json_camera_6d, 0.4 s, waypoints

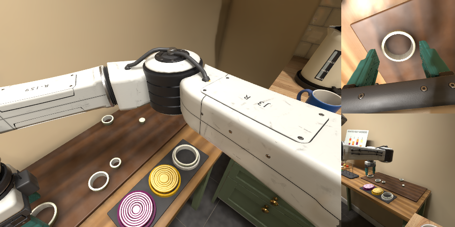R -293 215 361, 0 73 69, -65 -52 55, 70. Base. Camera 460, 0 -72 -69
{"arm": {"position": [-0.293, 0.215, 0.361], "rotation": [-0.757, 0.451, -0.472, -0.653, -0.520, 0.550], "gripper": 0.070}, "base": [0.000, 0.000, 0.000]}

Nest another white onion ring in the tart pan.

{"arm": {"position": [-0.293, 0.228, 0.375], "rotation": [-0.757, 0.451, -0.473, -0.653, -0.521, 0.550], "gripper": 0.070}, "base": [0.000, 0.000, 0.000]}
